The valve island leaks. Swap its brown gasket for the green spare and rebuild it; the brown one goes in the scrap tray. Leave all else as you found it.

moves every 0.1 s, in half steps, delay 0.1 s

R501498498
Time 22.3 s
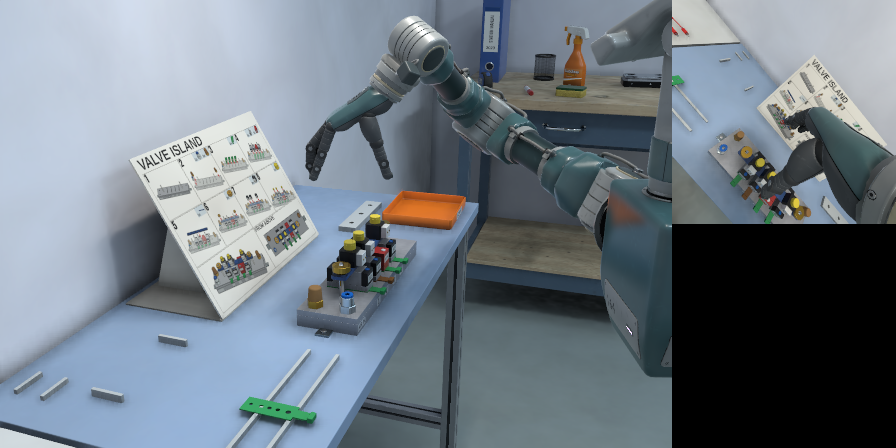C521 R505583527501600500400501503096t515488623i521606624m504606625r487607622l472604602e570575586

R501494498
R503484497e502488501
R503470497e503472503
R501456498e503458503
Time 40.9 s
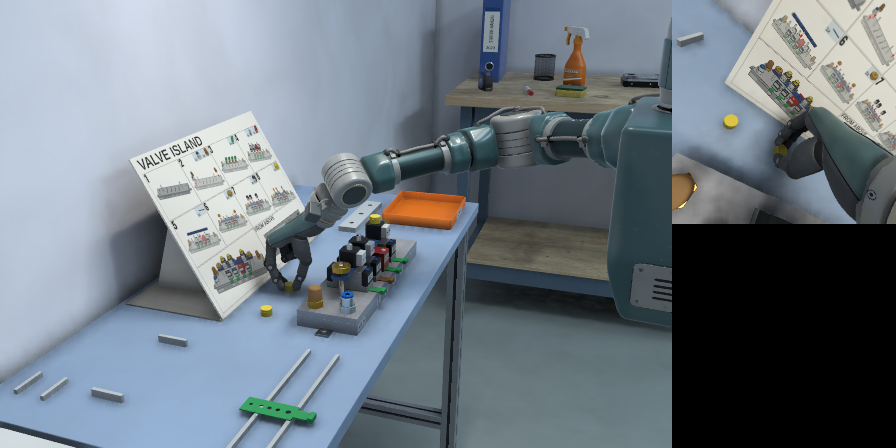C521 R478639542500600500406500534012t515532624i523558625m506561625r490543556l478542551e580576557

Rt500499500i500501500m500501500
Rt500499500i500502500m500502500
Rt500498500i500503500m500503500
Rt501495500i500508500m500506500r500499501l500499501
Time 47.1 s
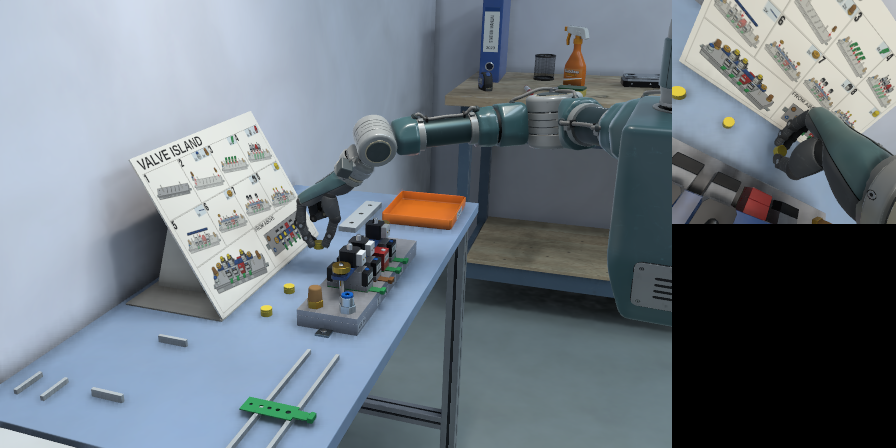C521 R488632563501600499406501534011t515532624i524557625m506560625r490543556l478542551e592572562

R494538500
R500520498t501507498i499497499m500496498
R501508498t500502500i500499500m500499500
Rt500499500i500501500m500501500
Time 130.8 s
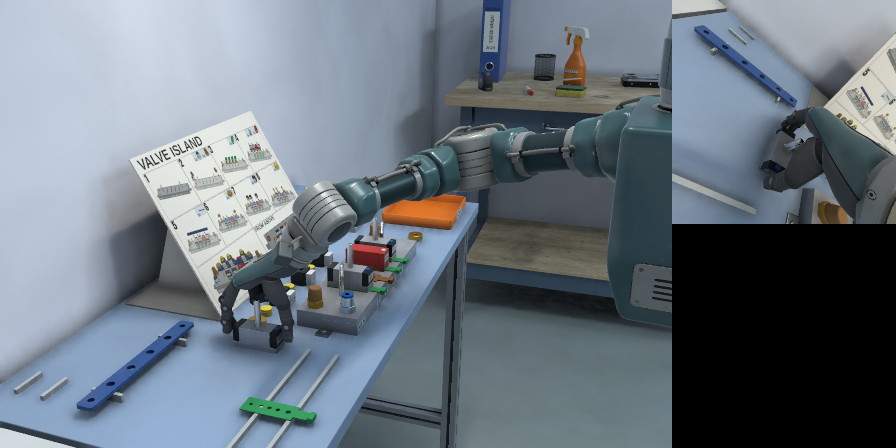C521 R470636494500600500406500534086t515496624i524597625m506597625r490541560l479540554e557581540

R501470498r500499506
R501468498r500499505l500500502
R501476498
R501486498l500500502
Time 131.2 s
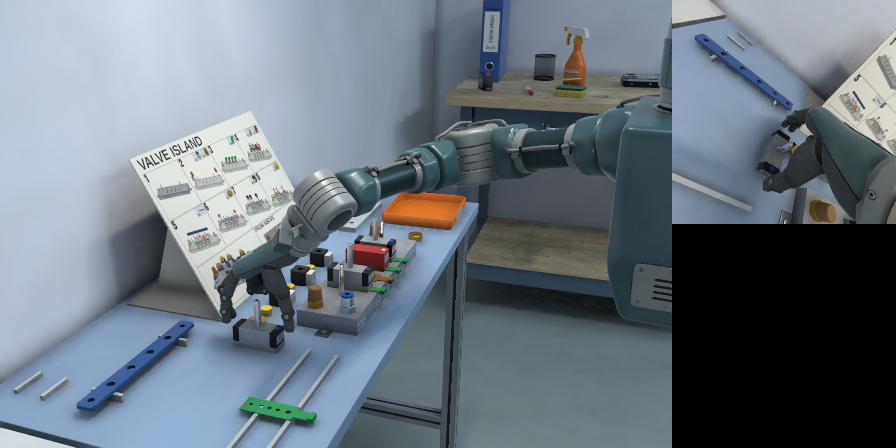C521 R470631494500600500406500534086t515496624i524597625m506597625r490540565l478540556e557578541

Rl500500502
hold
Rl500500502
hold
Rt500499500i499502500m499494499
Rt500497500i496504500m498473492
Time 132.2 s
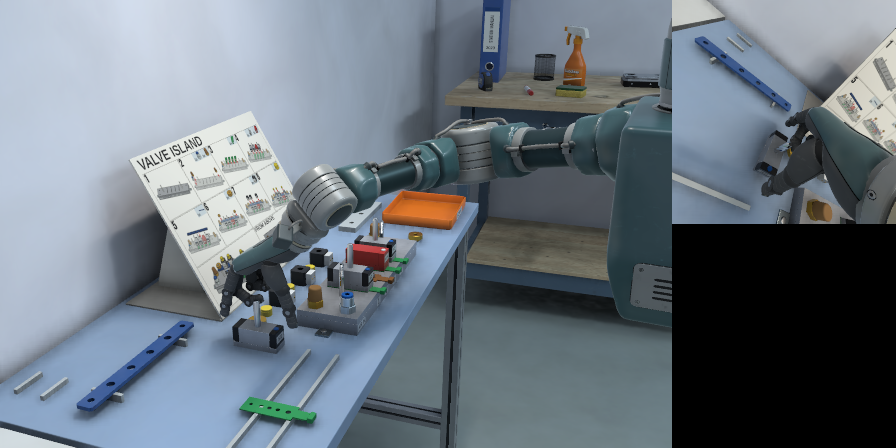C521 R470630494500600500406500534072t515488623i516605624m506544581r490540566l478540559e557578541

Rm500499494
Rm500499495
Rm500499495
Rm500500495
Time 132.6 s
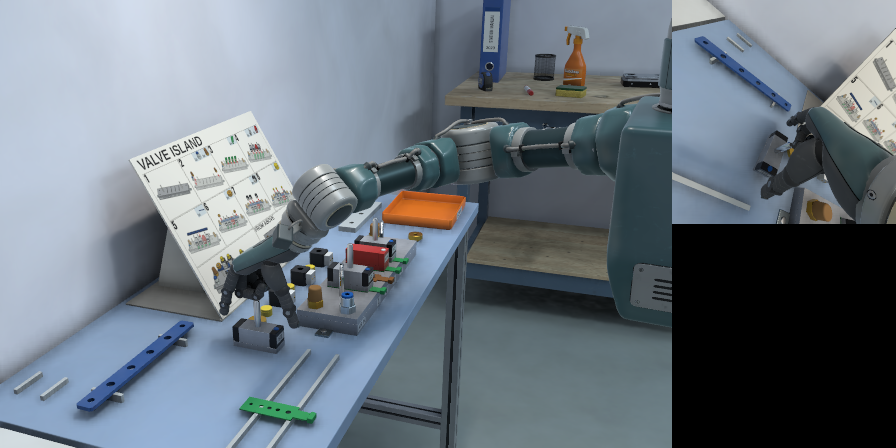C521 R470630494500600500406500534071t515488623i516605624m506543574r490540566l478540559e557578541

R504494501500498500500t500508501i500490502m500501498
R515478509502486501500t500513501i500485502m500501500
R528456520502472501500t500515501i500483501m500500502
R545436532504458501500t499513500i499487500
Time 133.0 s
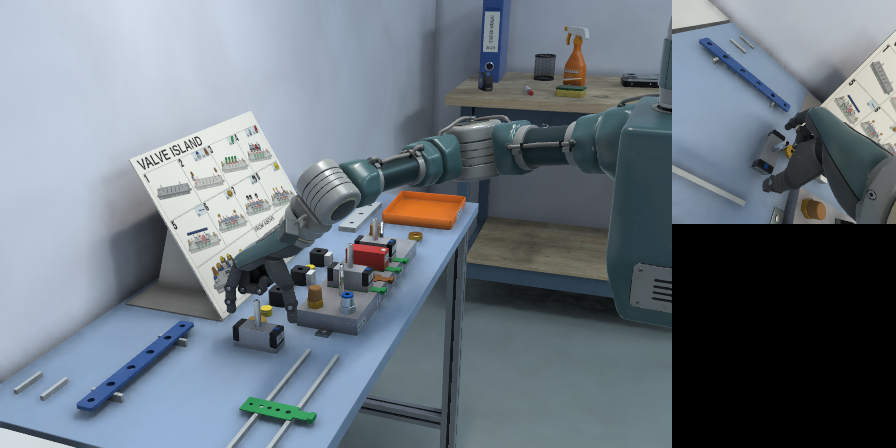C521 R474624497499600501402499521049t515502624i516589625m506544574r490540566l478540559e560576545

R558428541505448503500t499513500i499488500e576454563
R569438550505442503500t500513500i500487500
R577452557504442501500t500512500i500488500
R582468561504442501500t500510500i500489500
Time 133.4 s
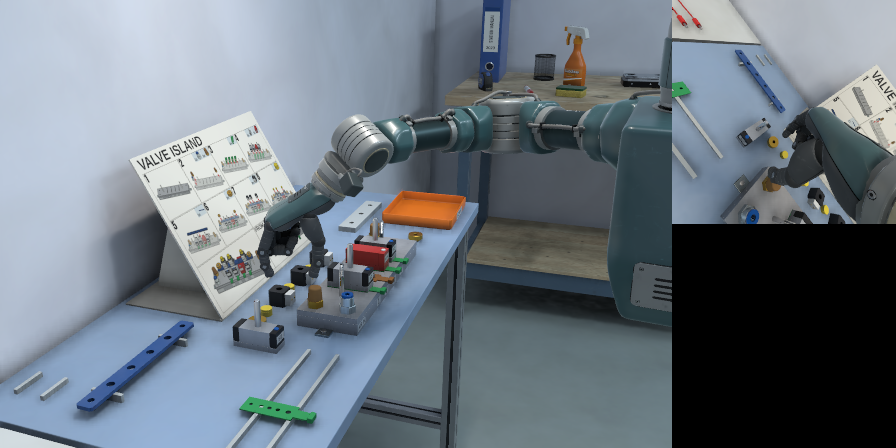C521 R486614507497600504401497486029t515515624i515575625m506543574r490540566l478540559e579568558

R585480565504442501500t500509500i500495500
R585490567505442503500t500498500
R585498567507442502500t501503499i501493499m500500499l501500499
R585502565506442500500t500502500i500498500m500501500l501499500
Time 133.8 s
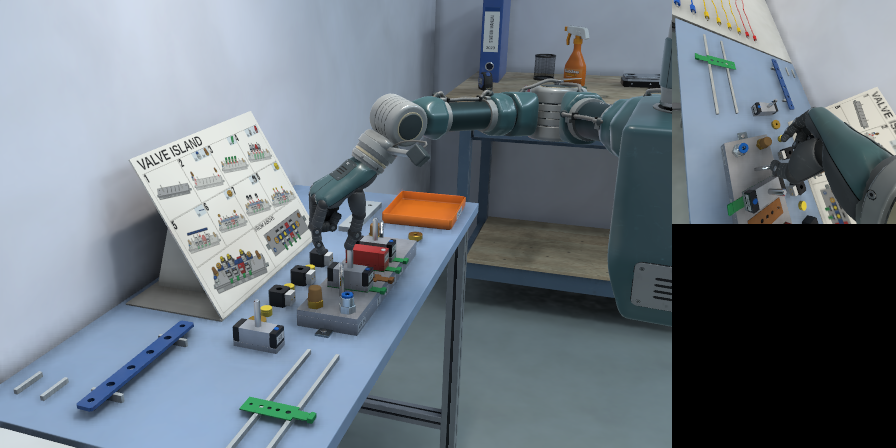C521 R503611521492600506415497447021t515520624i515569625m506543574r490540566l478540559e601566565

R582506563504442501500t500505500m500500501
R578518562504444501500t500501500i499500500m500500501
R573534558504446501500t501506499i501493499m500500499r500500499l500500499
R552554542504448499500t500501500i500501500m500500499r500500501l500501500
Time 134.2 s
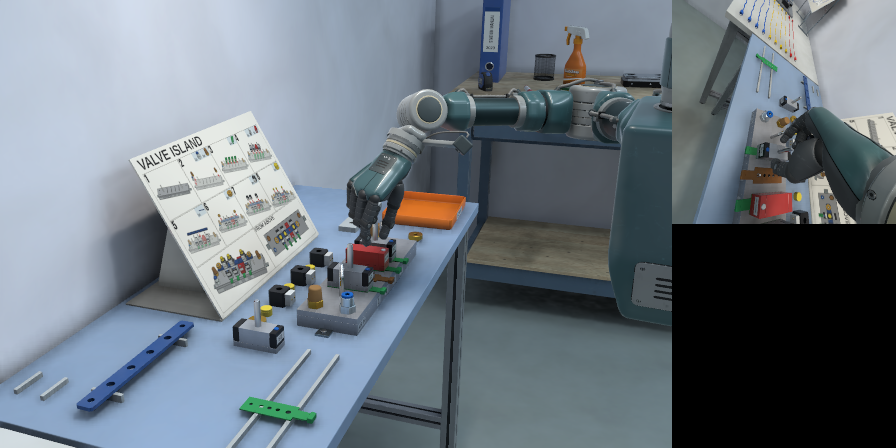C521 R521615535488599505446498416012t515526624i516564625m506544574r490540565l479539559e616567565

R531568523504454499500i500502500e498516499
R513560509504466499500m500500501r500500501l500500501e487512499
R507538502504478501500
R506518499
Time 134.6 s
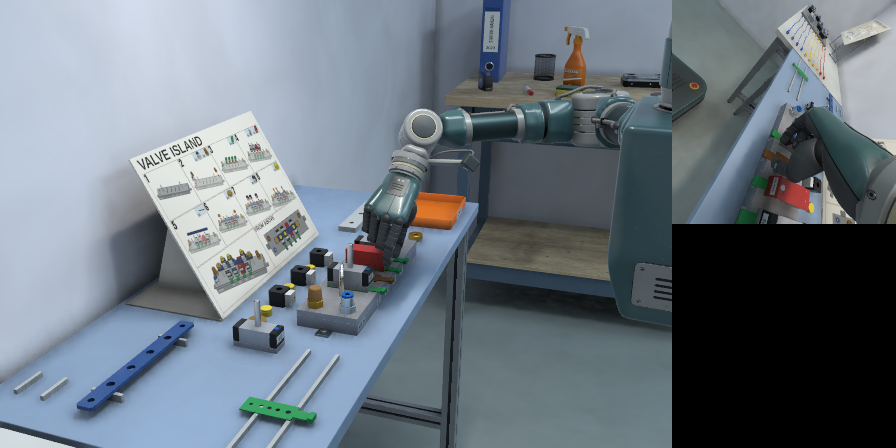C521 R523626538486599505466500406015t515525624i515568625m506544574r490540566l479539560e615569565

R503506497500496500500
hold
hold
hold
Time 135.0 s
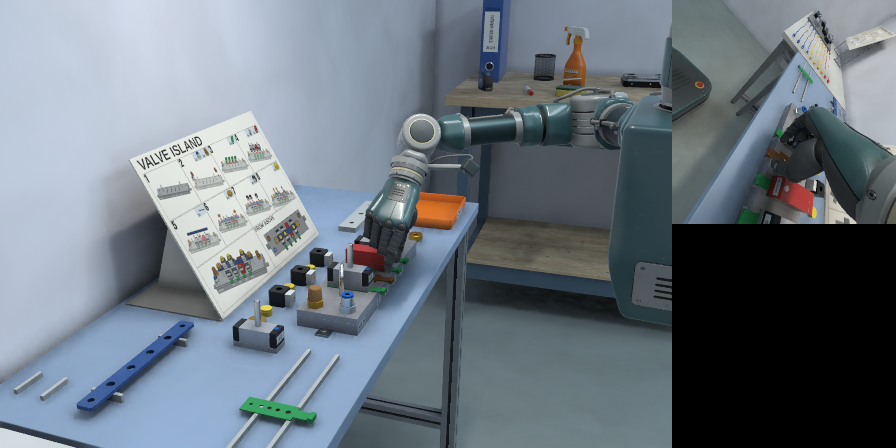C521 R524626538487599504466499406015t515525624i515568625m506544574r490540566l479539560e615570565

R501514498
R501530498t500503500i500498500
R500538498t500505500i500496500
R500534498
R501520498i500498500
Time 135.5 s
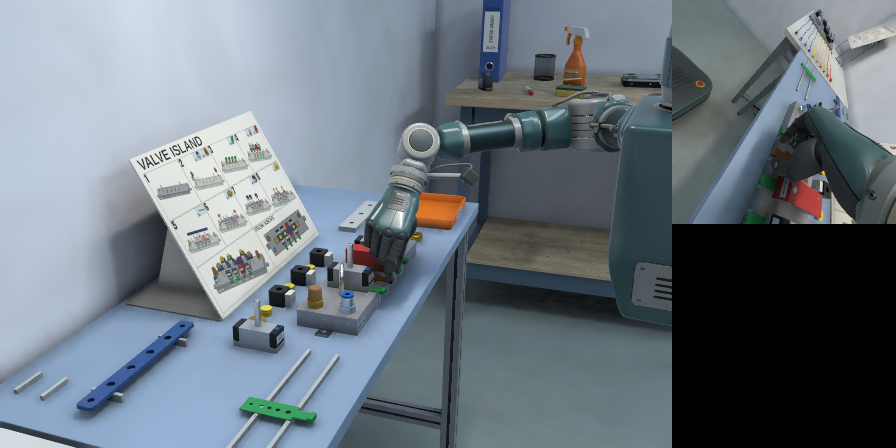C521 R523633538487599504466499406010t515529624i516565625m506544574r490540566l479539560e615572565

Rt500505499i500495499m500500497r500500497l500500498
Rt500501500i500499500m500500499r500500499l500500499
Rt500504499i500496499m500500498r500500498l500500499
Rt500502501i500498501m500500502r500500501l500500501
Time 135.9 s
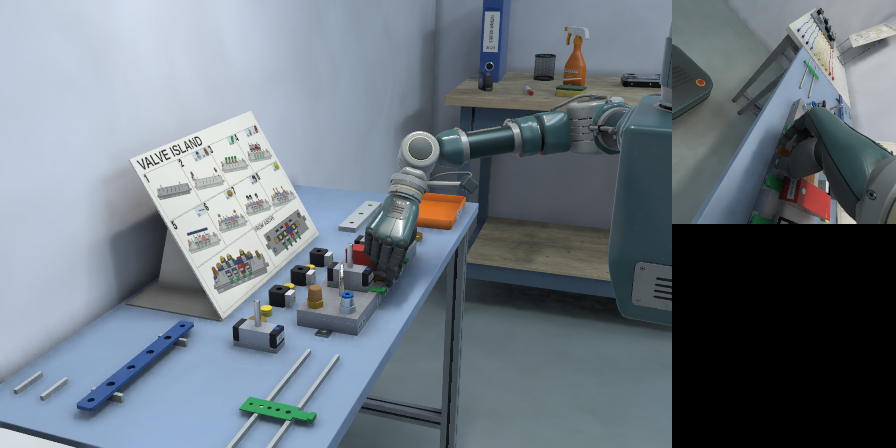C521 R524634538487599504466500406006t515532624i516562625m506544573r490540565l478539559e615572565

Rt500503501i500497501
Rt500501500i500499500m500500501
Rt500504498i500497498m500500497r500501498l501500498
Rr500500497
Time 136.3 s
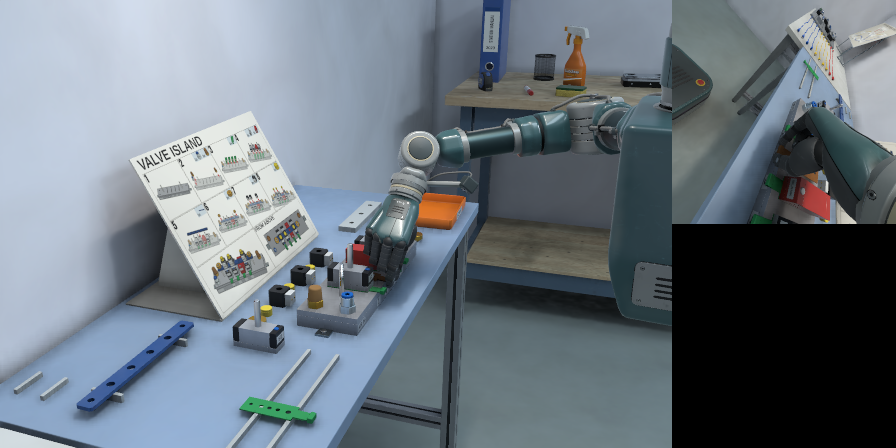C521 R524634538487599504466499406004t515533624i515561625m507544573r490540565l479539559e615572565

Rt500508498i501493498m500500497l501500497
Rt500507499i501493499m500500497r500500497l500500497
Rm500500497
Rm500500497r500501498l500501498
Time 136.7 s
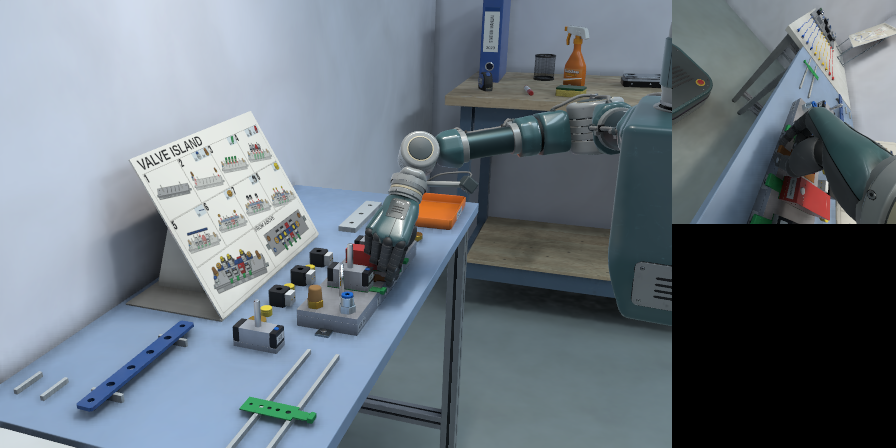C521 R524634538487599504466499406003t515534624i516561626m507544569r491540561l479539555e615572565

Rm500500497r499501498
hold
hold
R501494498504500507500
R503490497506500515500
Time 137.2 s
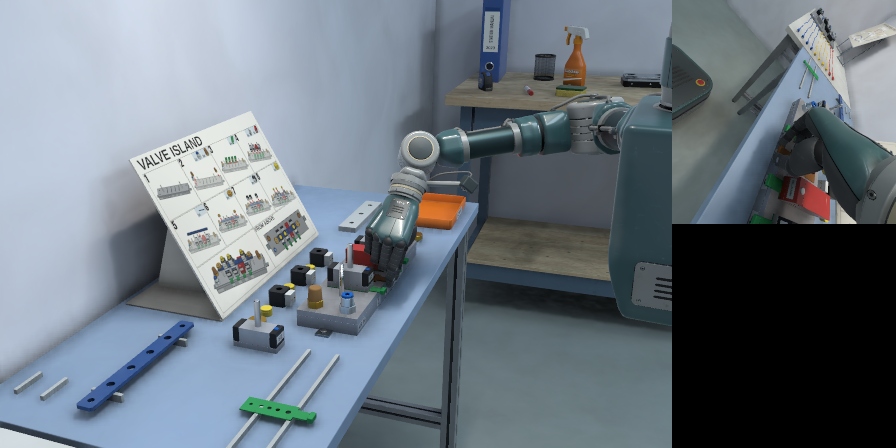C521 R524634538485599505466500406003t515534625i516561626m507544566r490541560l479540554e615572565

R503490497506500517500
R503492497506500517500
R503492497506500515500
R503490497503500512500
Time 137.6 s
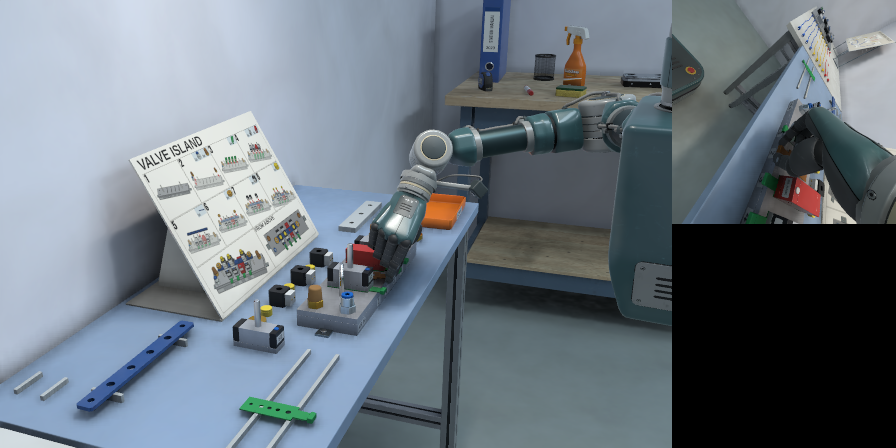C521 R524632538473596510466500406003t515534625i516561626m507544566r490541560l479540554e621571565

R501486498501500506500
R501484496
R501474496
R501464498
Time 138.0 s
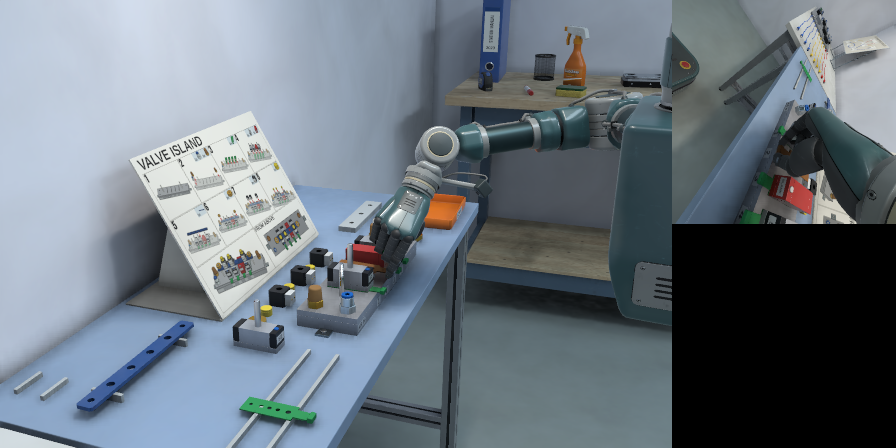C521 R524628538471595510466500406003t515534625i516561626m507544566r490541560l479540554e622570565

R501454498
R502446500500502500500
R503424505498512499500
R506408515498522499500
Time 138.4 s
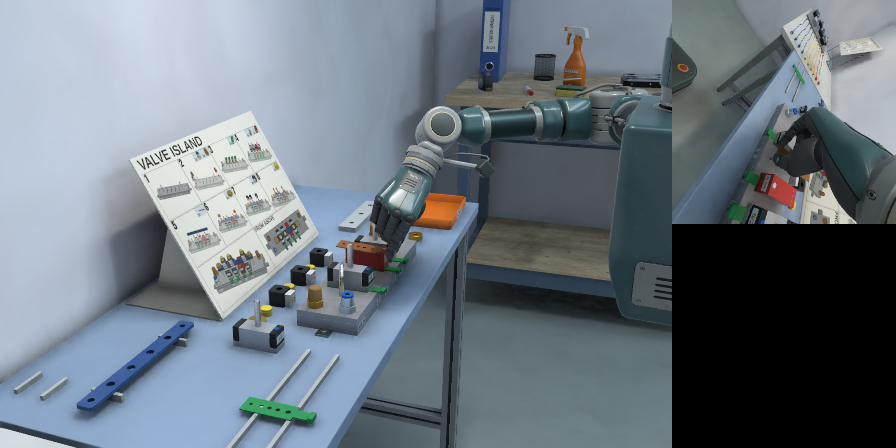C521 R524617539472595510463499407003t515534625i516561626m507544566r490541560l479540554e624567565

R510408541495534497500
R515422566493542496500
R518448584491546496500
R520472592493546498500
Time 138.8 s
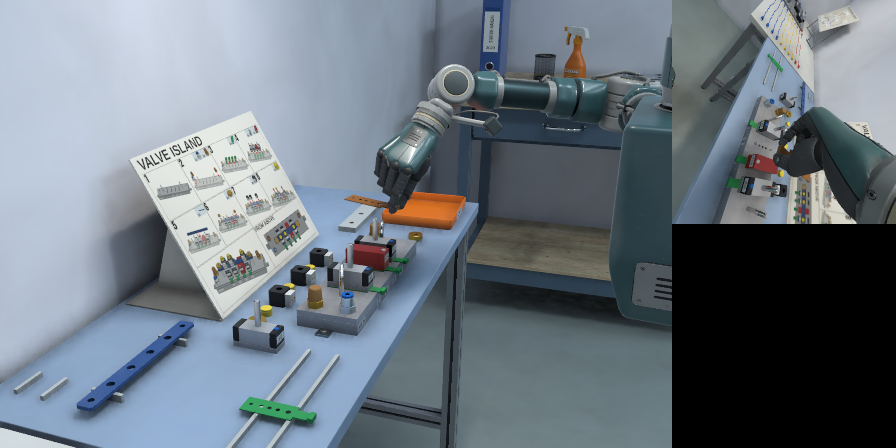C521 R527601551477596513439496421003t515534625i516561626m507544566r490541560l479540554e631563564

R522492600493546496500
R524502608493546496500
R524506609493548498500
R525506611493548498500
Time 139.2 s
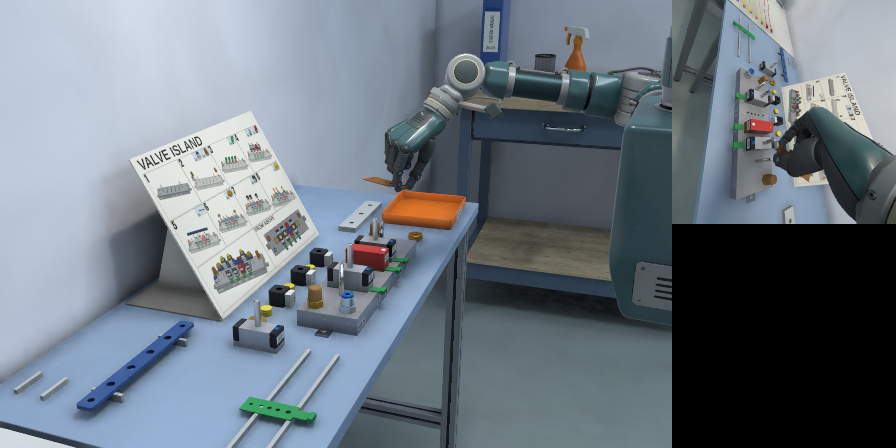C521 R532601576485598514414494449003t515534625i516561626m507544566r490541560l479540554e636561563

R524504609493548496500
R525504611493548496500t502507498r500501499l500501499
R525506611493546496500
R525506611493546498500e485498506
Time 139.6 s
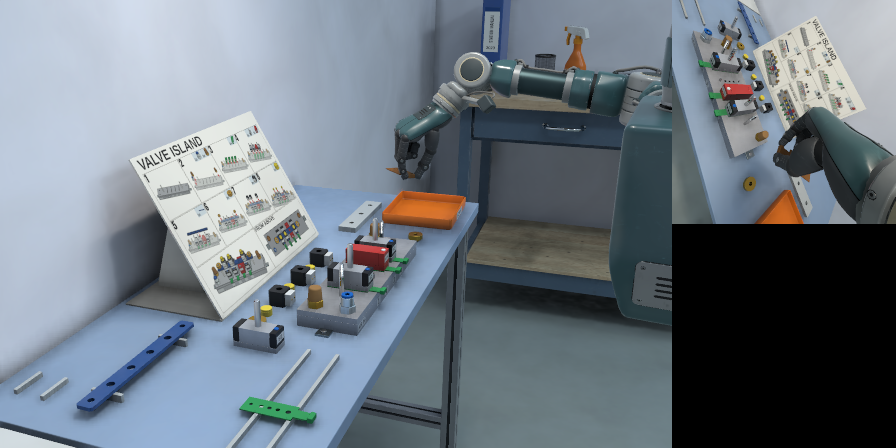C521 R538603600493599511402495481003t516534624i516561626m507544566r490542559l478541553e636562563

R523506612493548498500e477498508
R523504612495548495500e467500508
R523504612495546495500e455504510
R522506608495546495500
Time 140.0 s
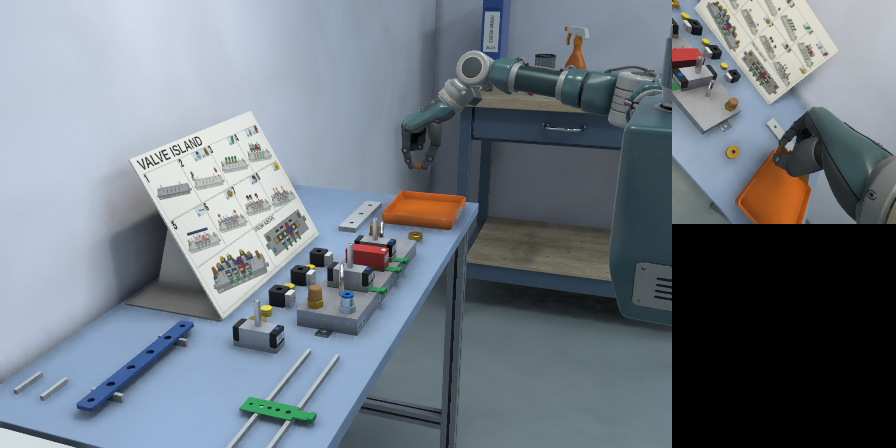C521 R542604621498600508401497511003t516534624i516561626m507544566r490542559l478541553e630561564

R520518594495540497500
R515536575495532497500
R509560541500518498500
R501576512502508500500t500506498
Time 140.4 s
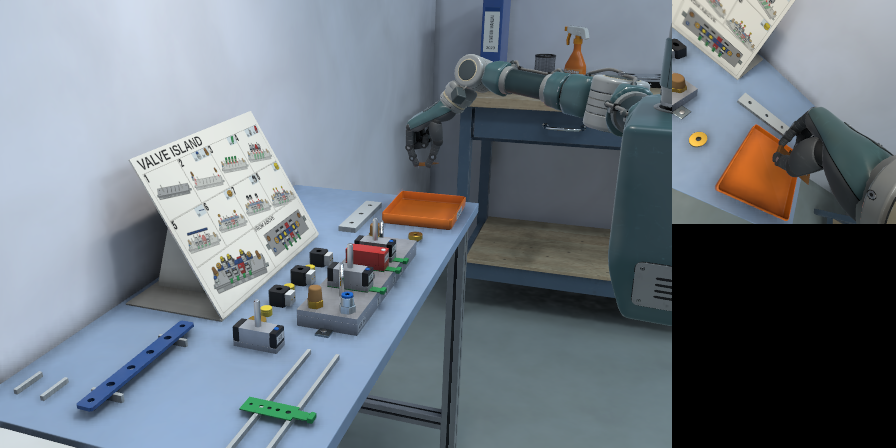C521 R546614637502600504406500534003t516534624i516561626m507544566r490542559l478541553e621564565

R499574496
R499562494
R499542496
R499526496
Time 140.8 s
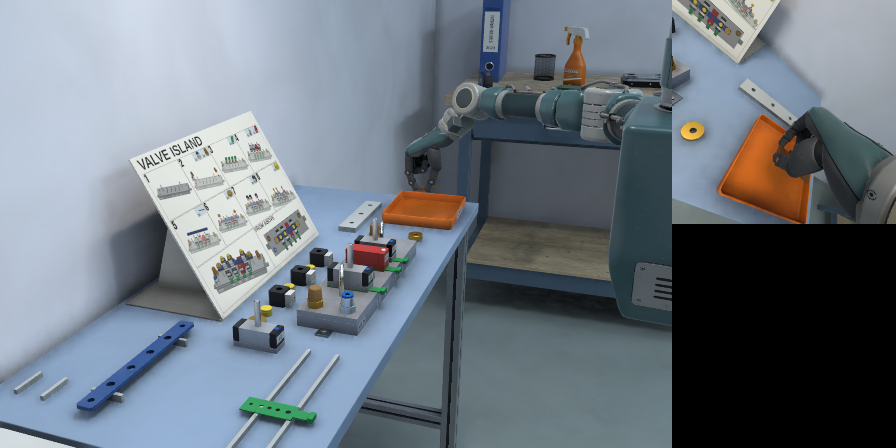C521 R546626637502600505406500534003t516534624i516561626m507544566r490542559l478541553e620568565

R501510496
hold
hold
hold
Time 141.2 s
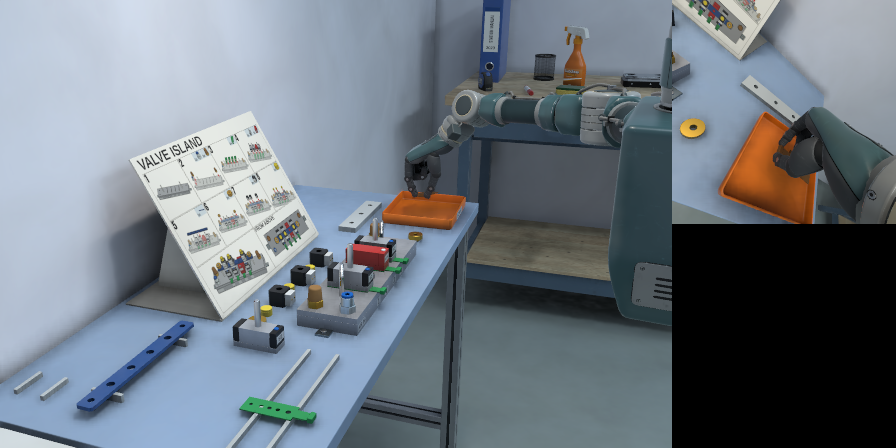C521 R546627637502600505406500534003t516534624i516561626m507544566r490542559l478541553e620569565

R501518498
R501538498
R499550496
R499548496
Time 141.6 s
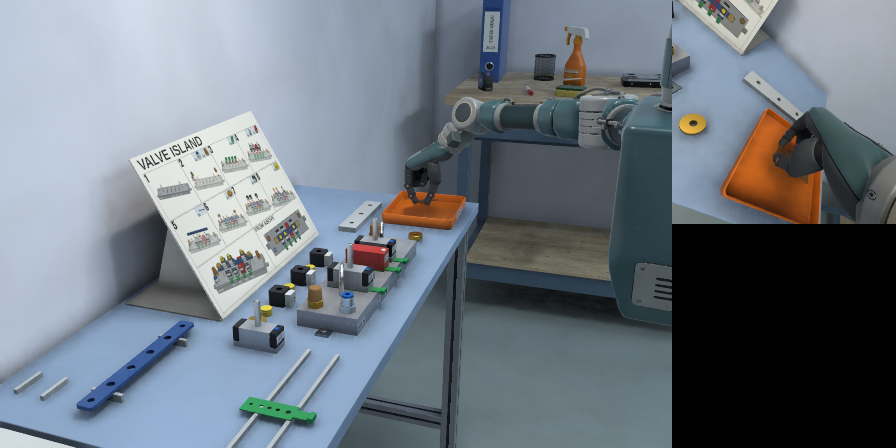C521 R546635637502600505406500534003t516534624i516561626m507544566r490542559l478541553e619571565

R499534496e483512498
R501518496t500505499i501495499
R501506496t500502500i500498500
Rt500499500i500501500
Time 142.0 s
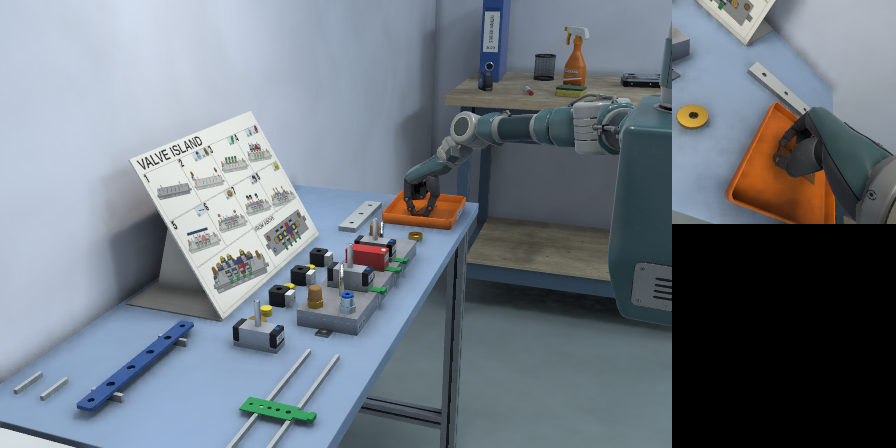C521 R546639637502600505406500534004t516533625i516561626m507544566r490542559l478541553e617572565

R501500496t500499500i500501500
Rt500498500i500502500
Rt500497500i499503500
Rt500493500i499506500m500500501r500500501l500500501
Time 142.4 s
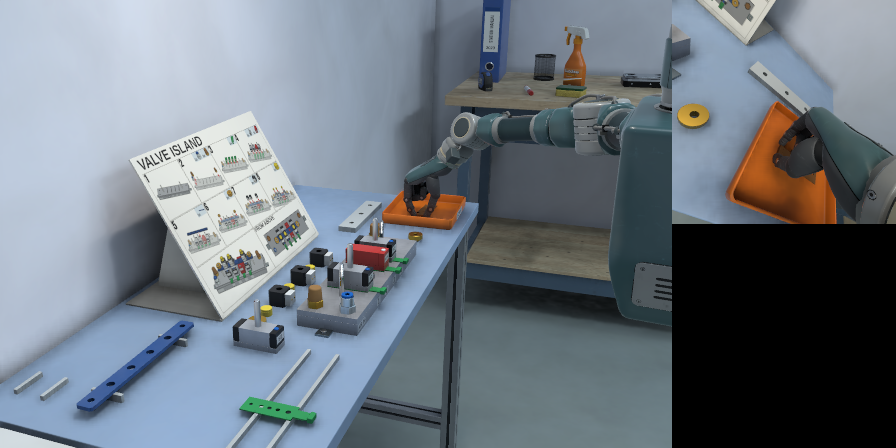C521 R546639637502600505406500534006t515532624i516563626m507544566r490542559l478541553e617573565

Rt500491500i499508499m500499503r500500502
Rt500491500i500507499m500498504l500500502
Rt500493500m500498504r500500502l501498503
R501496498i500499500m500500502r500500502l501498503
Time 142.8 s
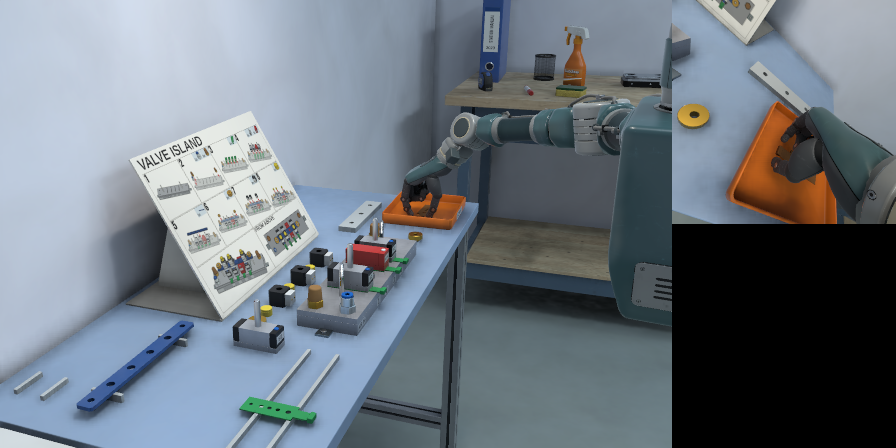C521 R546639637502600505406500534017t515524624i515571625m507542571r490542561l478540556e617573565

R501484498t500496500m499502504r500500502l501499503
R501468496r500500502l500499502
R503448495t500502500m500500502r500500502l500500502
R501436487500498500500t500504500m500500501r500500502
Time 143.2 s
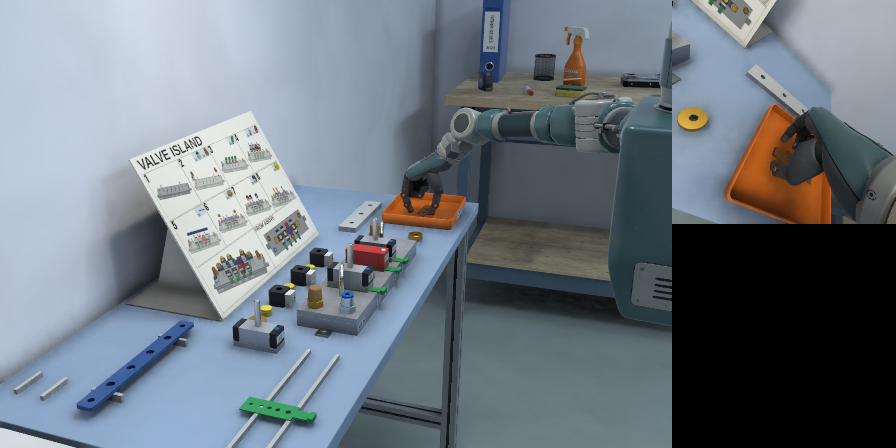C521 R546632637502600505406500534019t515522624i515569625m506543574r490541564l478539559e619571565

R492430461500490500500
R480436431500482500500r500499501
R474450406500476500500r500499501
R468462393500474500500
